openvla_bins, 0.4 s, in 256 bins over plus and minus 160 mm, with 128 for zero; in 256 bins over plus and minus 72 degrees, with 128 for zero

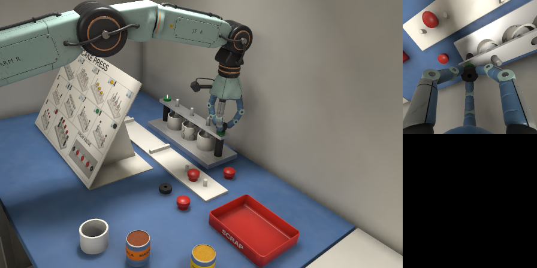R 59 -29 1069, -10 88 47, 28 -43 86, 26, tips 0 -21 145, 18 11 145, -19 10 145. Base. Camera 595, 9 -88 -47

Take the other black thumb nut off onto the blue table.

128 128 128 136 53 89 21 128 128 128 128 128 128 128 128 128 128 128 128
